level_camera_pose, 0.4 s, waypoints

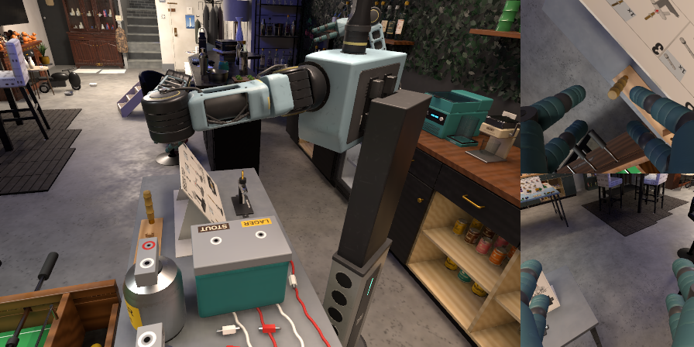R 251 97 1403, -90 35 25, 29 7 95, 112, tips 19 -66 131, 19 66 131, -19 66 131, -19 -66 131. L -298 412 927, -29 94 19, 80 35 -49, 38, tips 18 27 131, 19 -27 132, -19 -27 131, -19 27 131. Base. Camera 735, 2 49 87, 100 -4 0
R563524601410535525529507595112t500500500i500500500m500500500r500500500 L426603482471594519580535451038t500500500i500500500m500500500r500500500 B500500500

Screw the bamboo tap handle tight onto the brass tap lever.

L413613474470595514591523535038r500499499
